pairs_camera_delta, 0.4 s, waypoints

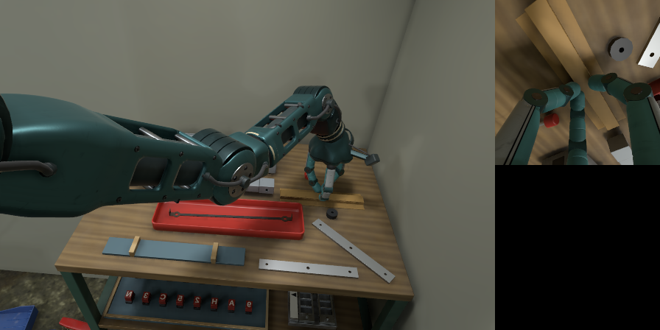R 177 56 816, -4 82 57, -90 22 -38, 8, tips 0 -5 152, 21 12 153, -6 4 153. Base. Camera 574, 4 -78 -63

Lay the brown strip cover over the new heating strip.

position x=+1 y=-27 z=-21 rotation rx=+0.1 ry=+0.0 rz=+0.0 grip=-4 thumb thumb_x=+0 thumb_y=+16 thumb_z=-10 index index_x=-22 index_y=-12 index_z=-12 middle middle_x=+23 middle_y=-13 middle_z=-17 | base forward=+0 left=+0 turn_left=+0.0
